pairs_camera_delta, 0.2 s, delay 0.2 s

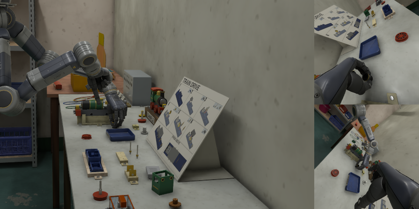R -222 -34 1542, 21 88 42, -4 -42 91, 72, tips 15 -12 123, 15 106 124, 6 43 74, -10 40 67, -21 39 60. L -196 91 1825, -4 97 22, -63 -20 75, 13, tips 15 -33 123, 24 -62 125, 6 -61 124, -10 -40 65, -21 -39 58. Base. Camera 517, 5 -97 -22

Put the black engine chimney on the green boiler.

R: grip=-1 thumb thumb_x=+0 thumb_y=+0 thumb_z=+0 index index_x=+0 index_y=+0 index_z=+0 middle middle_x=+0 middle_y=+0 middle_z=+0 ring ring_x=+0 ring_y=+0 ring_z=+0 little little_x=+0 little_y=+0 little_z=+0 | L: position x=-2 y=-30 z=-6 rotation rx=+0.2 ry=-3.8 rz=-0.8 grip=-13 thumb thumb_x=+1 thumb_y=-9 thumb_z=-3 index index_x=-1 index_y=+4 index_z=-1 middle middle_x=+0 middle_y=+4 middle_z=-2 ring ring_x=+0 ring_y=+0 ring_z=-4 little little_x=+1 little_y=-1 little_z=-4 | base forward=+0 left=+0 turn_left=+0.0
